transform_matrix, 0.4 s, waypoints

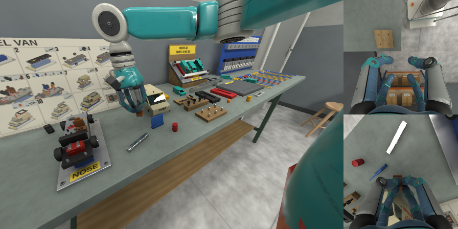R 469 -183 70, -8 -5 -100, 99 9 -8, 5, tips 0 -9 122, 9 0 122, 0 10 122, -10 0 122. L 353 279 240, 0 0 -100, -78 -62 0, 44, tips 0 29 123, 29 0 123, 0 -28 123, -29 0 123. Base. Head -41 32. Camera 144 -59 251, 64 -55 -53, -65 -76 0
right matrix: -0.090 0.993 -0.079 0.469 0.995 0.086 -0.052 -0.183 -0.045 -0.084 -0.995 0.070; gripper: 0.005; thumb: 0.000 -0.009 0.122; index: 0.009 0.000 0.122; middle: 0.000 0.010 0.122; ring: -0.010 0.000 0.122
left matrix: 0.624 -0.781 0.003 0.353 -0.781 -0.624 0.004 0.279 -0.001 -0.005 -1.000 0.240; gripper: 0.044; thumb: 0.000 0.029 0.123; index: 0.029 0.000 0.123; middle: 0.000 -0.028 0.123; ring: -0.029 0.000 0.123
base: 0.000 0.000 0.000
head: -0.707 0.557

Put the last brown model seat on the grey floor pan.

right matrix: 0.390 0.917 -0.090 0.472 0.920 -0.391 -0.002 -0.103 -0.037 -0.082 -0.996 0.116; gripper: 0.000; thumb: 0.000 0.019 0.097; index: -0.030 0.000 0.081; middle: 0.000 -0.029 0.081; ring: 0.028 0.000 0.082
left matrix: 0.624 -0.781 0.004 0.354 -0.781 -0.624 0.004 0.279 0.000 -0.005 -1.000 0.239; middle: 0.000 -0.029 0.124
